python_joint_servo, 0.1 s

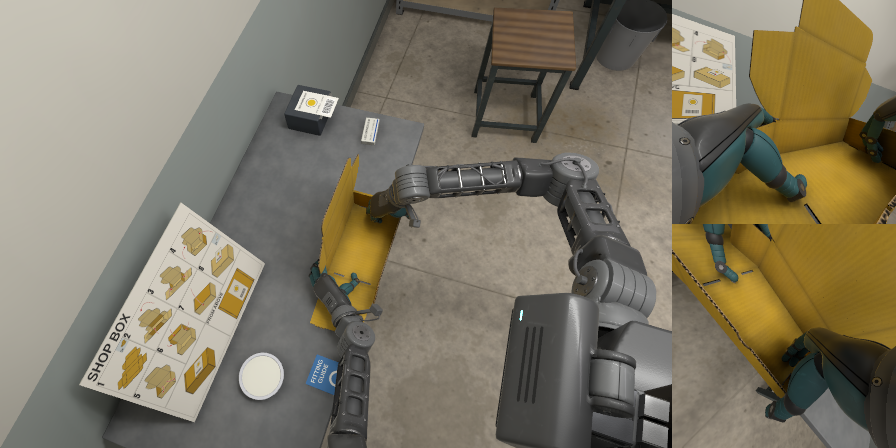R joints 18 67 -20 109 55 -80 9, 479 -436 840, -27 -27 -93, 93 19 -33, 71, tips 15 4 124, 21 90 126, 4 90 125, -13 89 122. L joints 75 -1 -115 69 154 27 -12, 575 -254 822, 11 -78 -61, -92 15 -36, 69, tips 23 -6 121, 21 -90 125, 4 -89 125, -12 -89 122. Torso joints 279. Base. Camera 347 133 1973, 22 -40 -89, -94 -34 -8
right.servo_j([0.306, 1.174, -0.356, 1.907, 0.962, -1.401, 0.159])
right.gripper.move(0.071)
right.move_thumb(0.015, 0.004, 0.124)
right.move_index(0.021, 0.090, 0.126)
right.move_middle(0.004, 0.090, 0.125)
right.move_ring(-0.013, 0.089, 0.122)
left.servo_j([1.316, -0.015, -2.001, 1.207, 2.680, 0.472, -0.217])
left.gripper.move(0.069)
left.move_thumb(0.023, -0.006, 0.121)
left.move_index(0.021, -0.090, 0.125)
left.move_middle(0.004, -0.089, 0.125)
left.move_ring(-0.012, -0.089, 0.122)
torso.move(0.279)
base.move(0.000, 0.000, 0.000)

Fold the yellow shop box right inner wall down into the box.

right.servo_j([0.296, 1.168, -0.344, 1.895, 0.966, -1.367, 0.166])
right.move_ring(-0.014, 0.090, 0.122)
left.servo_j([1.288, -0.017, -2.011, 1.195, 2.628, 0.492, -0.225])
left.gripper.move(0.074)
left.move_thumb(-0.008, 0.001, 0.117)
left.move_index(0.022, -0.087, 0.126)
torso.move(0.278)
